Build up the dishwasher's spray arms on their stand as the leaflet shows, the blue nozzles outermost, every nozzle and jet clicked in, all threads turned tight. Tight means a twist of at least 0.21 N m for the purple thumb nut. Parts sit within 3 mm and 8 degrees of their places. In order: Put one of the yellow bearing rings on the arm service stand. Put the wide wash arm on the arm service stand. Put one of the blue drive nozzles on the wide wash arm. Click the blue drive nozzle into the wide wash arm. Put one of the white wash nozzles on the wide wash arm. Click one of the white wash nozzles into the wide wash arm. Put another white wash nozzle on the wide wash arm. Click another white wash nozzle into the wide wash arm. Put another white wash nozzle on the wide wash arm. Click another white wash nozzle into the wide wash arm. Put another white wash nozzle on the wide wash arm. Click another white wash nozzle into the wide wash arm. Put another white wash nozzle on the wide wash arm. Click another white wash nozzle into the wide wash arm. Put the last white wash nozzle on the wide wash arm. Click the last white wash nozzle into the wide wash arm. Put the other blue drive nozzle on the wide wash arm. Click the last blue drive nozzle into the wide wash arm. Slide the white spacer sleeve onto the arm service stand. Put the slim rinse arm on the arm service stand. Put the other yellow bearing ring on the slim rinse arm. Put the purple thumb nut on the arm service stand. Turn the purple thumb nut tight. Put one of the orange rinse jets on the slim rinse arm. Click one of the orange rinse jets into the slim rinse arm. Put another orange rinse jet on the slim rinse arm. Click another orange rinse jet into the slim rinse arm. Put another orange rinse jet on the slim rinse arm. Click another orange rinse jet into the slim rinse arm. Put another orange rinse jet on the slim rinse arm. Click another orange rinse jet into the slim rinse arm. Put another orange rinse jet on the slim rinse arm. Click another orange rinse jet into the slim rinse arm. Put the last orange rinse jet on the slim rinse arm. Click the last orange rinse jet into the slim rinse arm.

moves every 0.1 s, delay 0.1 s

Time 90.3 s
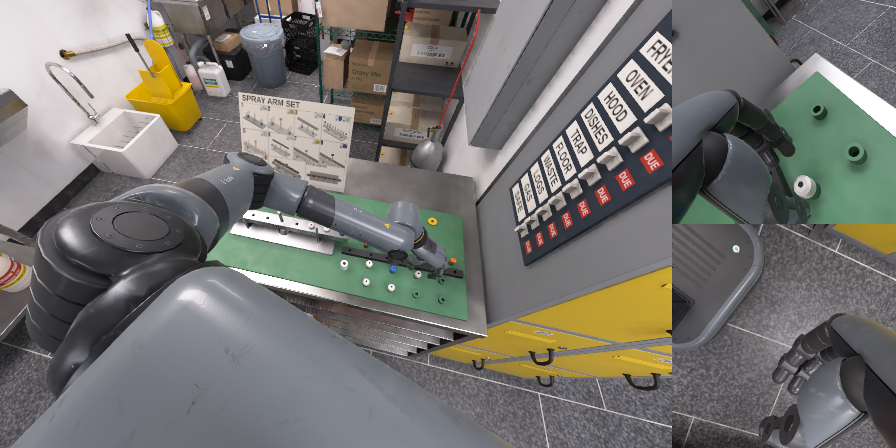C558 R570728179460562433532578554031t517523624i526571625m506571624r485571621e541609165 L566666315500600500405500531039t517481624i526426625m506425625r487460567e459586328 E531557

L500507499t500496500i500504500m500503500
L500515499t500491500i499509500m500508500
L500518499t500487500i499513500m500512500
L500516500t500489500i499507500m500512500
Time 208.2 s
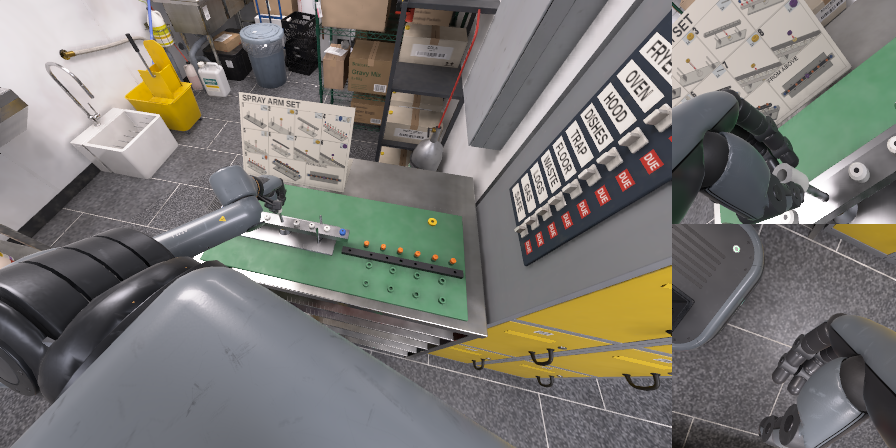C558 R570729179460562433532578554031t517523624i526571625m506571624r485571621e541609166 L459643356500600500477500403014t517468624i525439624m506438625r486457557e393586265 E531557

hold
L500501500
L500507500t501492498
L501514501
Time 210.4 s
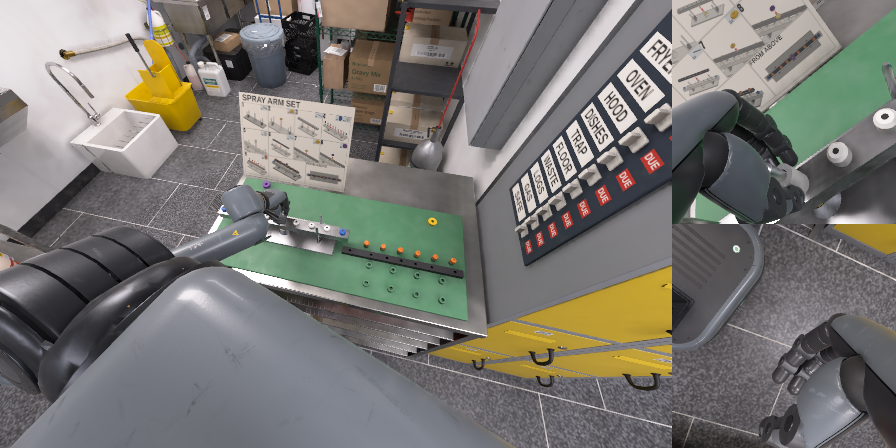C558 R570728179460562433532578554031t517523624i526571625m506571624r485571621e541609165 L460657357500600500477500403019t516471623i525436624m506435625r486457557e397591265 E531557

Li501494501r500501505
Lr500501506
Lr500501505
Li500499500r500501504
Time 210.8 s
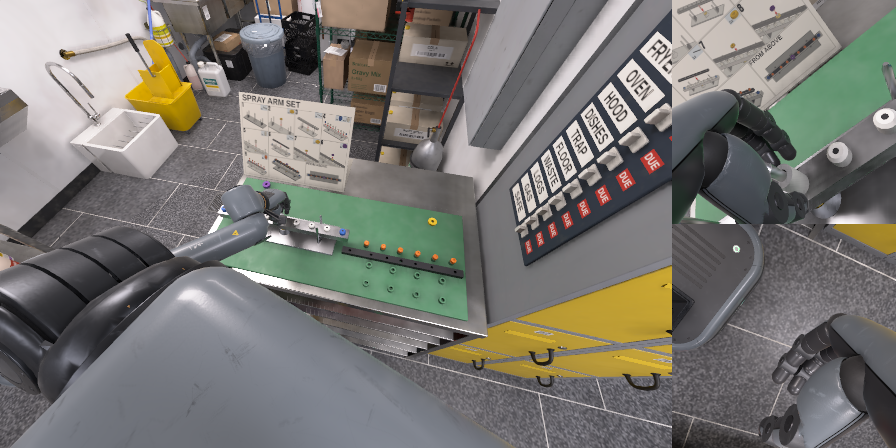C558 R570728179460562433532578554031t517523624i526571625m506571624r485571621e541609165 L460657357500600500477500403032t517477623i526429625m506428625r487459563e397591265 E531557

hold
Lr500500501
hold
L500499500
L500498500
L500491500
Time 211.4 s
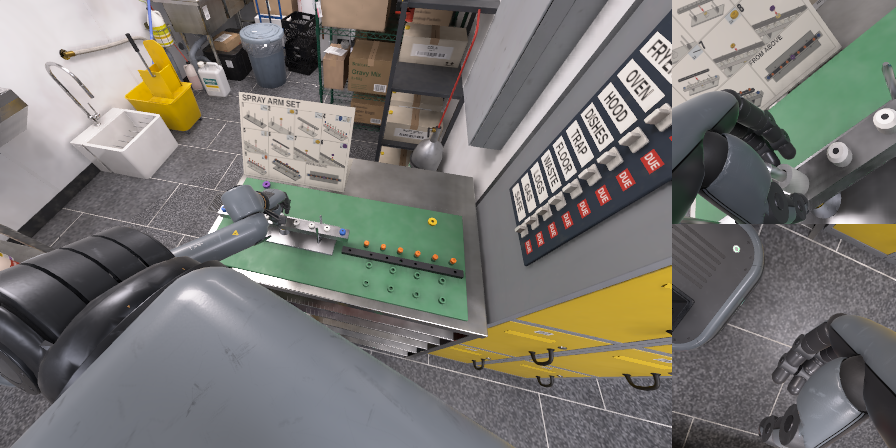C558 R570728179460562433532578554031t517523624i526571625m506571624r485571621e541609165 L460657357500600500477500403033t517478623i526429625m506428625r487460566e397591265 E531557

L500482500
L501470499
L502463499
L508469497
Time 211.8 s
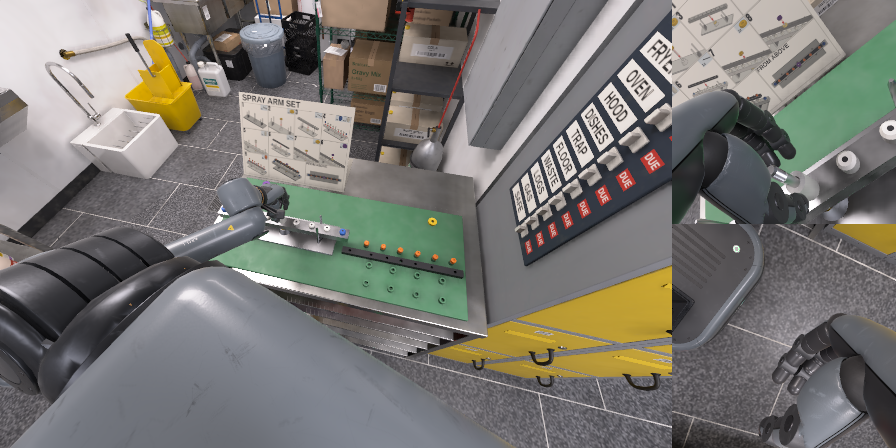C558 R570728179460562433532578554031t517523624i526571625m506571624r485571621e541609165 L460647357500600500477500403033t517478623i526429625m506428625r487460566e394587265 E531557

L516480495
L529494492e507509512
L541506489e514519515
L547512486e521526515
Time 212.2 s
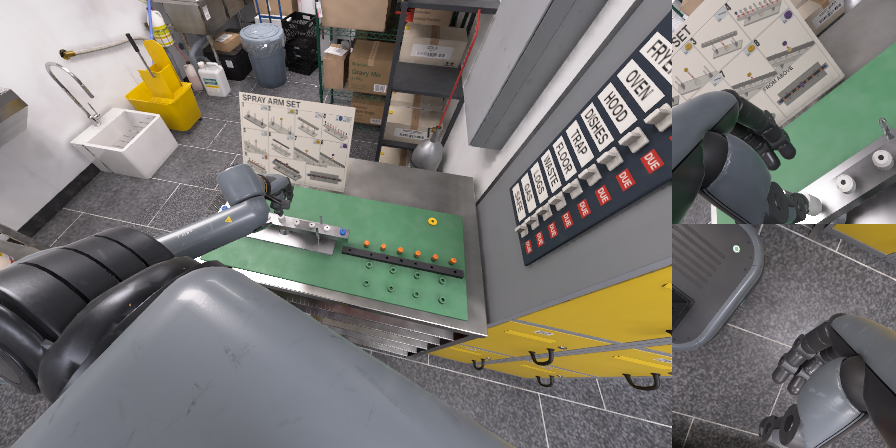C558 R570728179460562433532578554031t517523624i526571625m506571624r485571621e541609165 L469641354500600500477500403033t517478623i526429625m506428625r487460566e397590270 E531557

L550513485e526528514
L551513485e530528514
L551512484e532528514
L550513484e534527512
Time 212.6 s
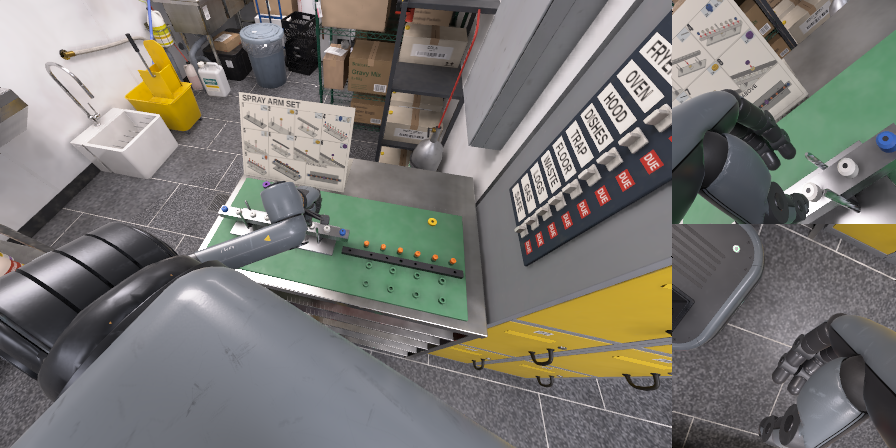C558 R570729179460562433532578554031t517523624i526571625m506571624r485571621e541609166 L491647347500600500477500403033t517478623i526429625m506428625r487460566e409603276 E531557

L551513484e537525511
L551513484e539522510
L551513485e540519509
L551513485e541517507
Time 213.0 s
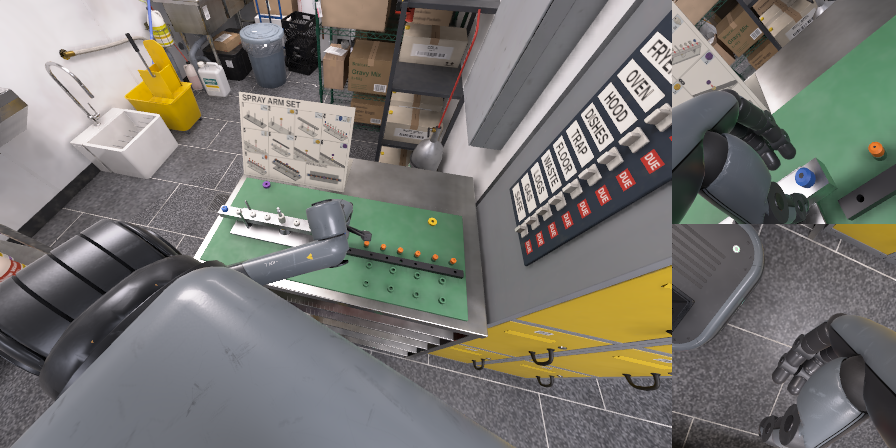C558 R570728179460562433532578554031t517523624i526571625m506571624r485571621e541609165 L513652340500600500477500403033t517478623i526429625m506428625r487460566e426613280 E531557

L551513484e542514506
L551513484e543512505
L550512485e543509504
L550512485e544506504
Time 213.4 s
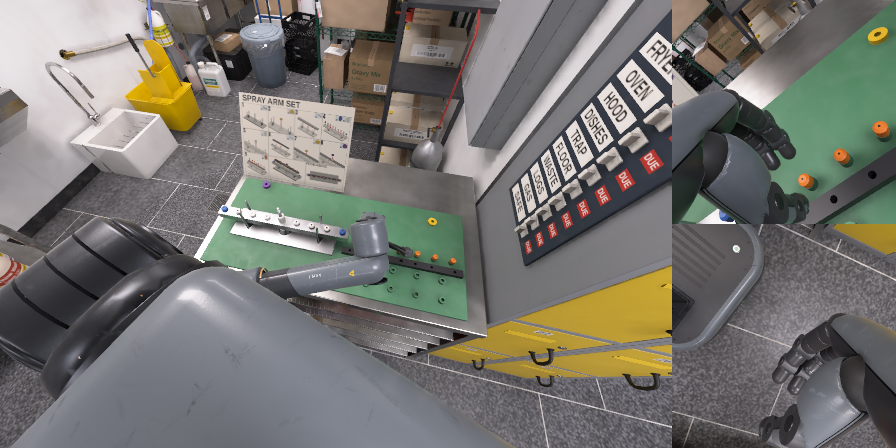C558 R570729179460562433532578554031t517523624i526571625m506571624r485571621e541609165 L535658333500600500477500403033t517478623i526429625m506428625r487460566e445618283 E531557

L549513485e543503503
L546513486e540500506
L539512488e532495513
L525513493e519493517
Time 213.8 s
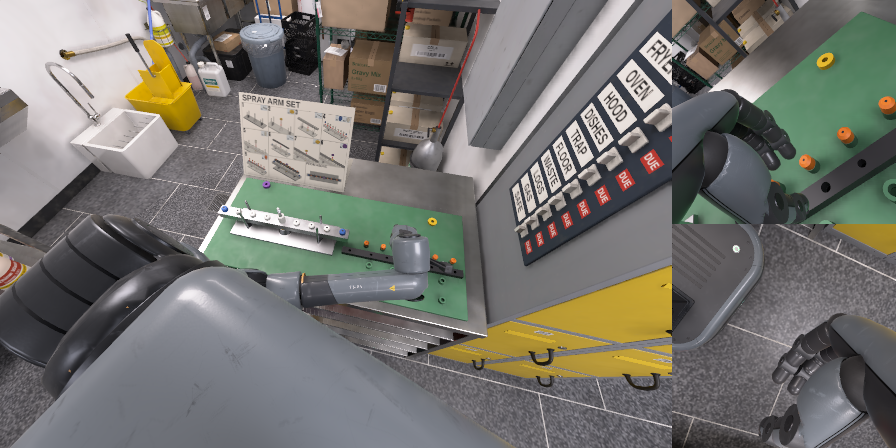C558 R570729179460562433532578554031t517523624i526571625m506571624r485571621e541609166 L556663327500600500476500403033t517478623i526429625m506428625r487460566e462618286 E531557

L511514497e508494516
L502510499e501497509
L500503500e500499503
hold
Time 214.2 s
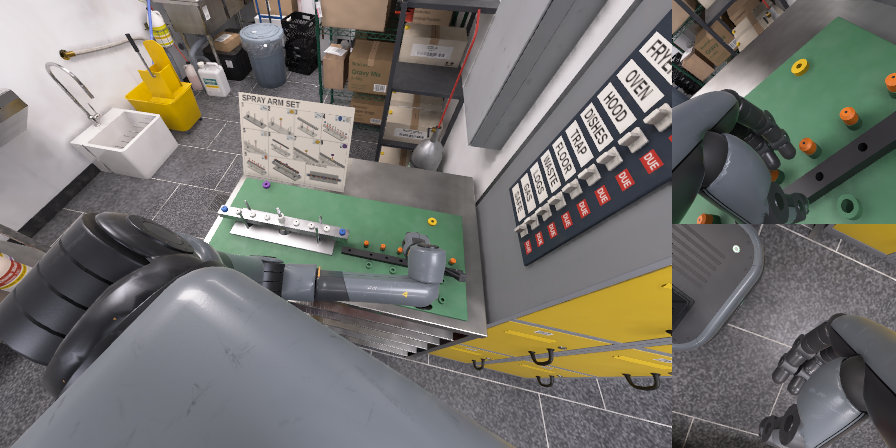C558 R570729179460562433532578554031t517523624i526571625m506571624r485571621e541609165 L561668325500600500476500403033t517478623i526429625m506428625r487460566e465616290 E531557

hold
Lt500498500i500502500m500502500
L499503501t500496499i500503499
L498505501500499500500t500499500i500501500
